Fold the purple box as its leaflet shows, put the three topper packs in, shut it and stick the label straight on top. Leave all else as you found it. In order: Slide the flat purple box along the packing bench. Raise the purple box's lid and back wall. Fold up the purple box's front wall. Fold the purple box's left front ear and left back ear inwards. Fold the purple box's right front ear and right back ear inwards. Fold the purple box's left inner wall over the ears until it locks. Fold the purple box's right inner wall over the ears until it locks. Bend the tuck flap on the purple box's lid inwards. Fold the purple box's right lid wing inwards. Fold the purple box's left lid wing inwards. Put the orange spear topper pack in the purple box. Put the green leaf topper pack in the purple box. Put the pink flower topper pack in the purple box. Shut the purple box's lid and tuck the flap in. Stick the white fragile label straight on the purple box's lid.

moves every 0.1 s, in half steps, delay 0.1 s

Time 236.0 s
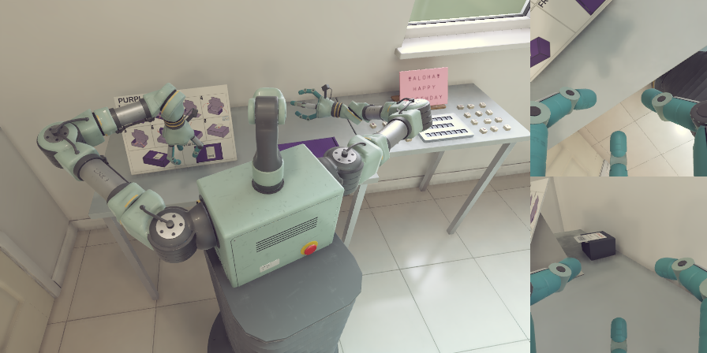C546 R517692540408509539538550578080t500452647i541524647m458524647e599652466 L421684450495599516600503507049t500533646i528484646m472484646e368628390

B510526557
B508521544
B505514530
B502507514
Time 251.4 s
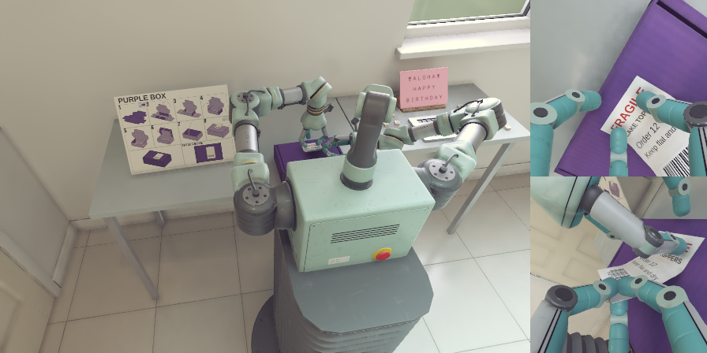C546 R553701480402520507521598507000t500493645i506503646m493504646e661647451 L541709499499600508594504467040t500528647i524486647m476486646e482643457

L499506498
hold
hold
Rt500504498i495498497m506496497
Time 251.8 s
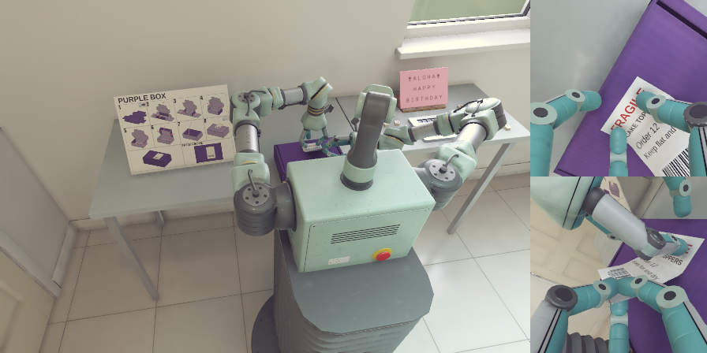C546 R553702480402520507521598507000t500493645i506503646m493504646e661648451 L541709499498600508594504467040t500528646i524486647m476486646e482643457

Rt500501500i499500500m501500500
Rt500498500i501501500m499501500
Rt500497500i502501500m498501500
Rt500496499i503502499m497502499
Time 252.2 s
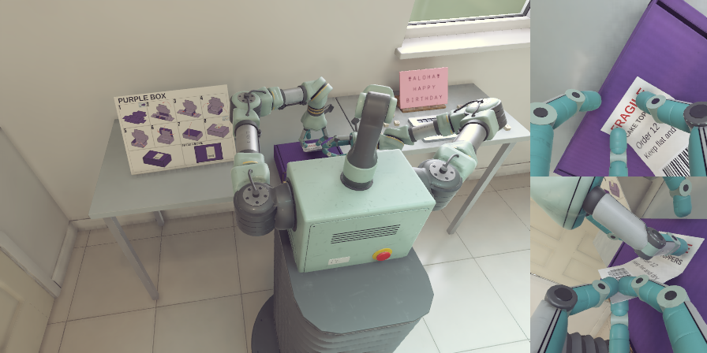C546 R553701480402520507521598508002t500491646i508504646m492506647e661647451 L541709499498600508594504467040t500528646i524486647m476486646e482643457

Rt500495500i505503500m494502499
Rt500495501i505503501m493502500
Ri504503501m494501500 Lm500501501
R505496497t500498501m495500500
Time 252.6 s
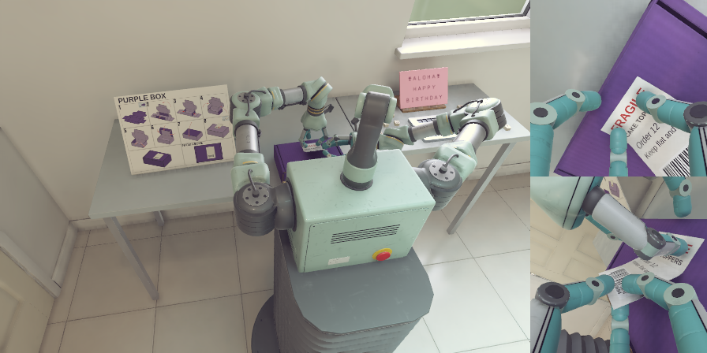C546 R553702480402520507521598507014t500485646i512506646m486509647e661648451 L541709499498600508594504467040t500528646i524486647m476486646e482643457

R516494495 Lt500501501
R530490495
R541488493m498497499e526492474 Lt500501500e503506501
R550484482m499495499e537494462
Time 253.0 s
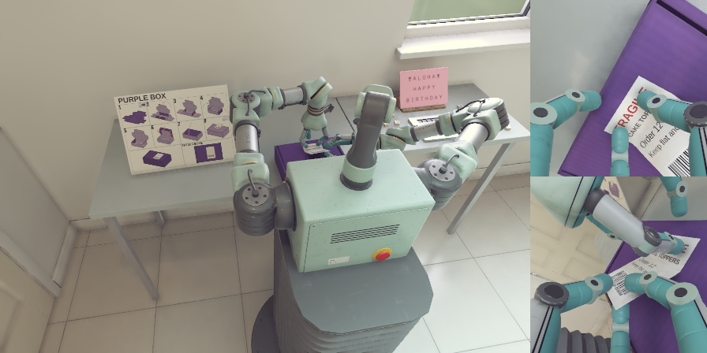C546 R557701480402520507521598508017t500485647i513508646m485511647e663646448 L541709499499600508594504467039t500528647i524486647m476488647e482643457

R558480460 Lm499498501
R560472435m500495500 Lm498497501
R561470413m499495500
R555468405e569496401 Lt500500501m499497501
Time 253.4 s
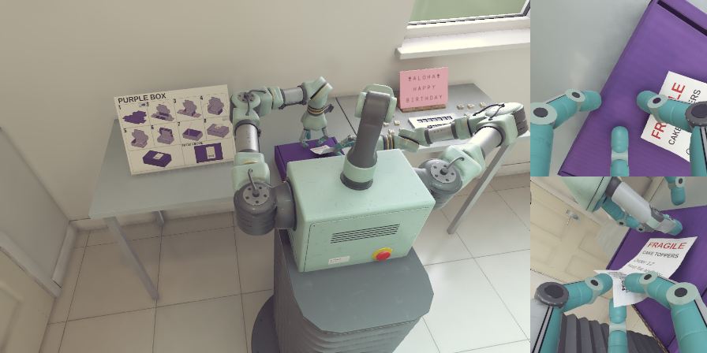C546 R567697471402520507521598508016t500485647i513508646m484507646e673644437 L541709499499600508594504467039t500529646i524486647m477488646e482643457

R550468401m501498500 Lm498497501
R537474417m502499500 Lm498496501
R520484446m502500500
R505492478m502501500
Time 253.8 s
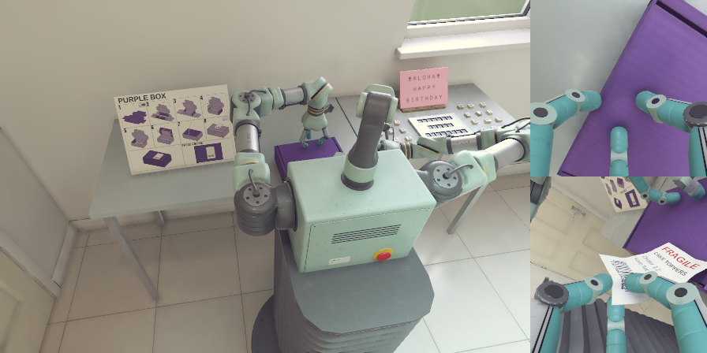C546 R574693457402520507521598508015t500485647i513508646m485505647e683645421 L542709499499600509594504467039t500528647i524486647m477487646e482643457

hold
Rm501502500 Lm497497501
hold
hold
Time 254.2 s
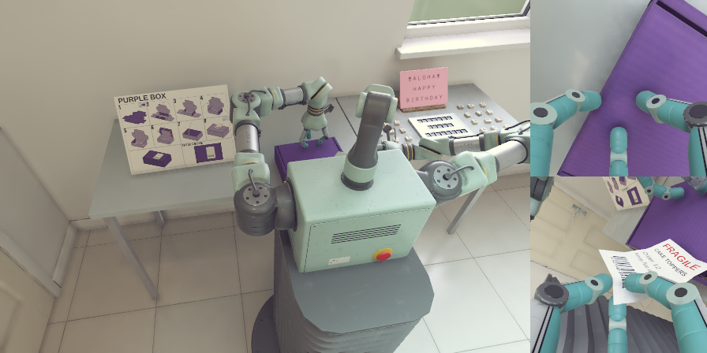C546 R574693457402520507521598507015t500485647i513508646m487507647e683645420 L541709499499600508594504467039t500528647i524486647m476486646e482643457

Rm500501500 Lt500500499m497497501
hold
hold
hold
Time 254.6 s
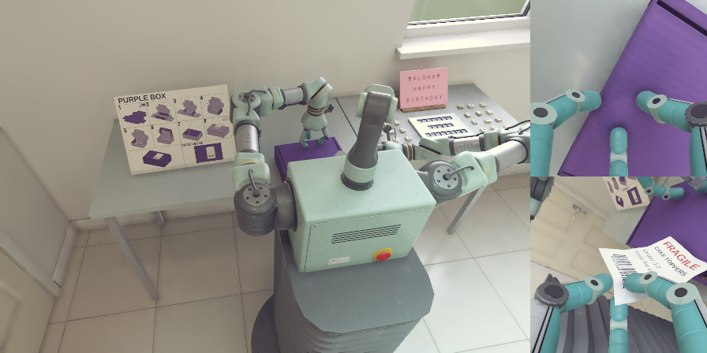C546 R574693457402520507521598507015t500485647i513508646m487508647e683645420 L541709499499600508594504467039t500528646i524486647m476486646e482643457

R496476500 L496482498t500500501
R492458505502500499500m499501500 L496460498m497496502
R480454517505498497500 L494438499t500499500i497502499m502501500
R470468527510496493500 L491428501i500500499m501502500
